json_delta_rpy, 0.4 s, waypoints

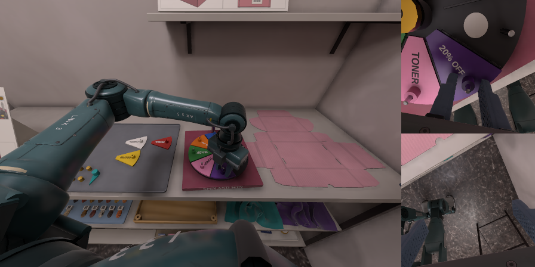R 353 -398 1052, 0 0 -100, 0 -100 0, 110. L 391 23 915, 0 0 -100, -48 -88 0, 29. Base. Head 16 40. Camera 111 23 1300, 74 21 -64, 27 -96 0

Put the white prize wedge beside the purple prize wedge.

{"right": {"position": {"x": 0.0, "y": -0.1, "z": -0.2}}, "left": {"position": {"x": 6.8, "y": 33.1, "z": 41.5}, "rotation": {"roll": 0.0, "pitch": 0.0, "yaw": 8.1}}, "base": {"forward": -0.1, "left": 0.1, "turn_left": 0.0}}
